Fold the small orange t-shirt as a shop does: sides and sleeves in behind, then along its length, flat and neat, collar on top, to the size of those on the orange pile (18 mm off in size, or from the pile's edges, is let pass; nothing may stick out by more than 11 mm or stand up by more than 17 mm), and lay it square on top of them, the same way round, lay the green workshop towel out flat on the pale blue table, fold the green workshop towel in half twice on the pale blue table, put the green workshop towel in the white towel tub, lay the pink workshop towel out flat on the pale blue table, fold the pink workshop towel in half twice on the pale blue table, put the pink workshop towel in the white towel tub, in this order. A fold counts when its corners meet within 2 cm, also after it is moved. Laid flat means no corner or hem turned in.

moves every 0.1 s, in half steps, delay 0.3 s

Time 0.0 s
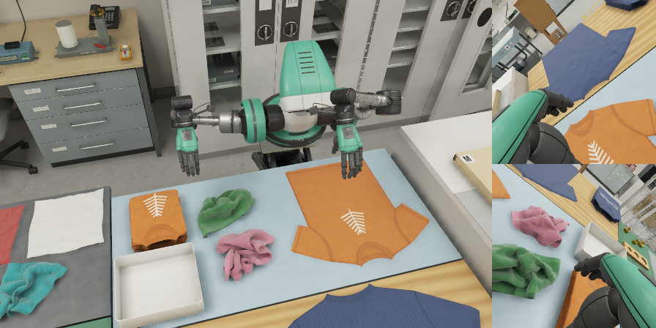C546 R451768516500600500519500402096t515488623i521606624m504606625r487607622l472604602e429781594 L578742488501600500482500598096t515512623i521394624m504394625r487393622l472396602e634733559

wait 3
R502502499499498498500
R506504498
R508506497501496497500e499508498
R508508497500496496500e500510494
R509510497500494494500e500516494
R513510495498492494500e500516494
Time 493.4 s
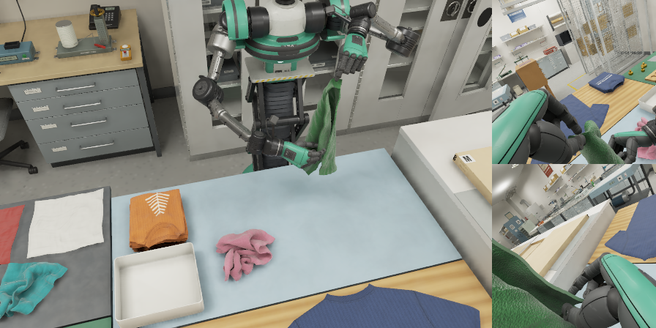C546 R564740504582527550552500415000t516537622i517555623m506543572r490540564l479539558e464729570 L571678519469590470506534594000t517461623i518446624m506455563r490458556l478459551e647691597

Rt501513496i502487496m500500497r500500497l500500498
Rt502515494i503484494l501500497
Rt499498501i499503501m500500501r500500501l501500501
Rt500506498i501496498m500500501r500500501l500500501
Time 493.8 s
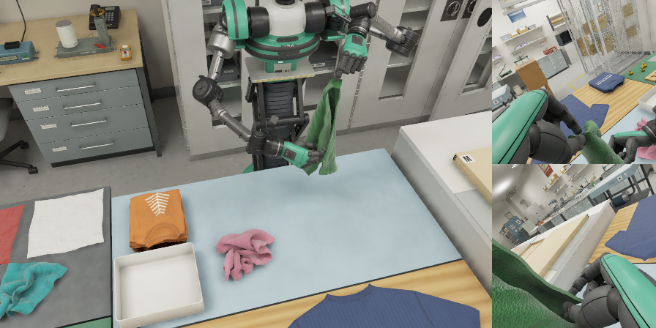C546 R564740504582527550552500415000t516537623i516555624m506543573r490540565l478539559e464729570 L571678519469590470506534594000t517461623i518446624m506455563r490458556l478459551e647691597

Rt501514495i502488495m500501498r500501498l500501499
Rt502519493i503483493m500500497r500500497
Rm500500497r500500497l501501498
Rm500500497r500500497l501501498
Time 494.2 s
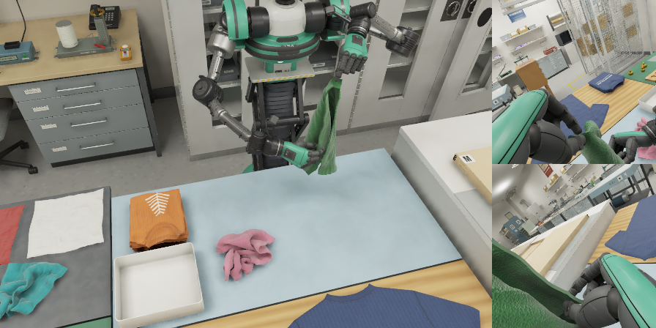C546 R564740504582527550552500415000t516538623i517555624m506544572r490540564l479540558e464729570 L571678519469590470506534594000t517461623i518446624m506455563r490458556l478459551e647691597

Rm500500497l500500498
Ri503483493m500500497r500500497l500500498
Rm500500497l500500498
Rm500500497r500501498l500501498
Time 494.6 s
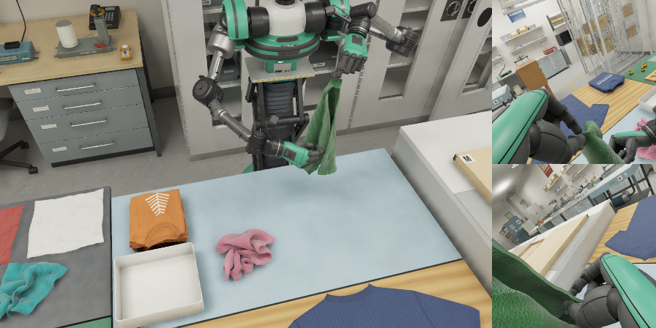C546 R564740504582527550552500415000t516538623i516555624m506544568r490540560l479541555e464729570 L571678519469590470506534594000t517461623i518446624m506455563r490458556l478459551e647691597

Rt501519492i503483492m500500497r500501498l500501498
Rm500501498l500501498
Rr499501499
Rm500501499
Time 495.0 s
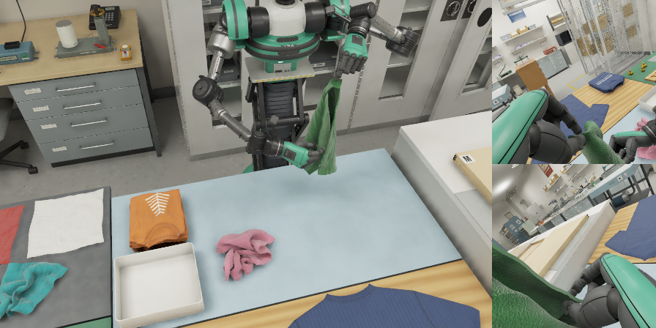C546 R564740504582527550552500415000t516538624i516554624m507544564r490541557l478541552e464729570 L571678519469590470506534594000t517461623i518446624m506455563r490458556l478459551e647691597

Rr500502499
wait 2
R495498504499500503500 L504502505
R490494508496502506500 L508502510500498500500
R483490513493502509500 L514504516502498499500
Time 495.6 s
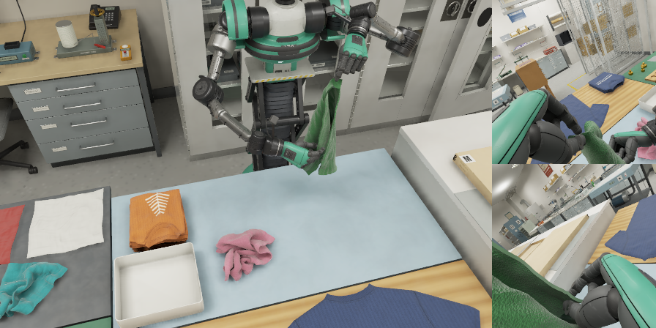C546 R564740504582527550552500415000t516538623i516555624m507545563r490543556l478542551e464729570 L571678519469590470506534594000t517461623i518446624m506455563r490458556l478459551e647691597

R478486517490504512500i503482492 L518506519502498499500
R475484520488504515500 L521510522504498499500
R474482522487504516500t501519493 L524510523504496499500
R474480522487504516500i497484492 L524510525504496499500
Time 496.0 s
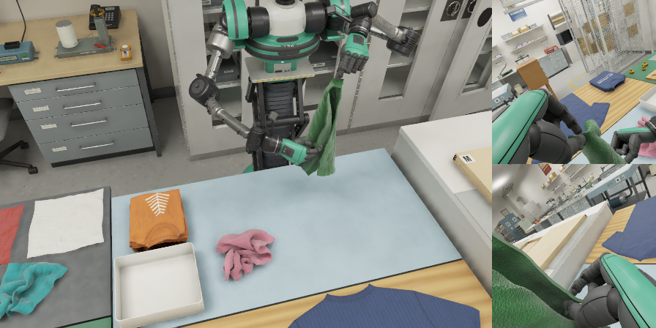C546 R561739506581533548551499414000t517538623i519554624m507545563r490543556l478542551e458727571 L574679522469590470505533594000t517461623i518446624m506455563r490458556l478459551e649692600

R475482524487504517500i496485493 L524510525504496499500
R475480524489506517500 L522512524503498497500
R475480524489506517500i498484492e454458508 L522512524503498497500
R477478524489506517500t507517493i503482492 L521514522506496498500e519496527
